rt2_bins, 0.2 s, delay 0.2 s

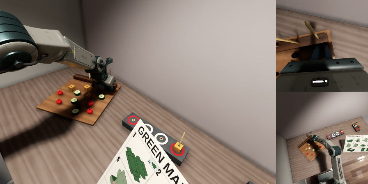R 786 86 30, 47 17 -87, 33 -94 0, 17. Base. Camera 363 -480 547, 61 51 -61, 68 -72 8

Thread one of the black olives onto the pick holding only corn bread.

0 125 106 145 128 128 107 222 128 128 128
